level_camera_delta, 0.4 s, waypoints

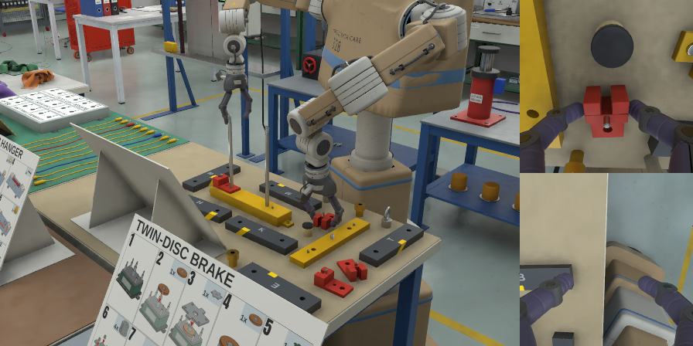R -80 563 1728, 0 100 0, 71 0 70, 65, tips 0 -41 145, 0 40 146. L 159 689 1265, 15 97 19, -79 0 62, 42, tips 0 29 146, 0 -29 147. Base. Camera 1510, 0 40 91, 100 1 0

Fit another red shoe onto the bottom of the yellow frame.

R500500500500500500501t500499500i500500500 L500500500500500500479t500487496i500518495
